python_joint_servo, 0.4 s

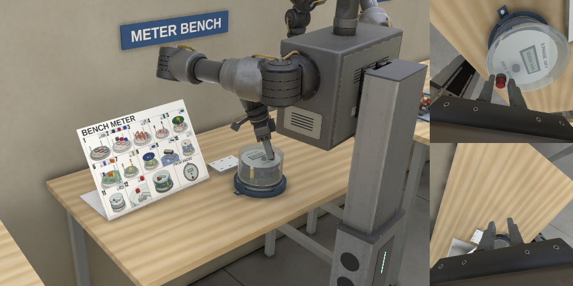R joints 128 50 -123 125 -74 18 36, 430 -341 316, 0 1 -100, -82 -58 0, 26. L joints 87 5 -107 129 -60 -8 70, 264 10 149, -24 -21 -95, 65 -76 1, 29. Torso joints 854. Base. Camera -601 1219 893, 61 -66 -43, -73 -68 1
right.servo_j([2.230, 0.865, -2.142, 2.185, -1.289, 0.314, 0.630])
right.gripper.move(0.026)
left.servo_j([1.518, 0.094, -1.867, 2.258, -1.055, -0.135, 1.223])
left.gripper.move(0.029)
torso.move(0.854)
base.move(0.000, 0.000, 0.000)

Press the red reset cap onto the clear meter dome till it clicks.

right.servo_j([2.229, 0.864, -2.142, 2.184, -1.289, 0.313, 0.630])
left.servo_j([1.535, 0.095, -1.854, 2.271, -1.059, -0.119, 1.239])
left.gripper.move(0.036)
